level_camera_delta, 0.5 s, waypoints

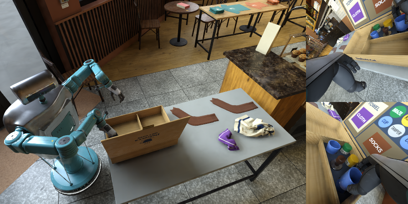R -283 1062 707, 8 99 -6, 78 -11 -61, 47, tips 15 16 124, 21 78 125, 4 76 125. L -298 1004 1037, 0 100 0, -95 0 31, 40, tips 15 -19 124, 21 -74 125, 4 -74 125. Base. Camera 1162, -1 70 71, 100 2 0

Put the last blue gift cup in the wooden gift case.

R497512500501500501485t501517497i499488499m501496500 L500500500500500500499t500501500i500501500m500501500 B500500500
